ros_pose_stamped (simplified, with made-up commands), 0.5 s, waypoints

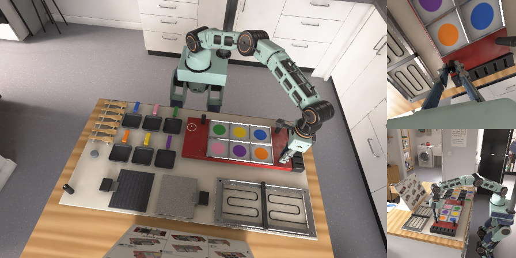R 552 420 88, 0 0 -100, -98 18 0, 20. Base. Camera 1036 79 892, -57 -5 -82, -13 99 4
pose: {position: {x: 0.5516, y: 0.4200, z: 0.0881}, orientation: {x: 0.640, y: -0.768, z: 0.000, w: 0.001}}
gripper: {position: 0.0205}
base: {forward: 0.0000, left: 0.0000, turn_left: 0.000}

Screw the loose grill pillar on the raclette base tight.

pose: {position: {x: 0.5513, y: 0.4209, z: 0.0871}, orientation: {x: 0.638, y: -0.770, z: 0.000, w: 0.001}}
gripper: {position: 0.0358}
base: {forward: 0.0000, left: -0.0001, turn_left: 0.000}
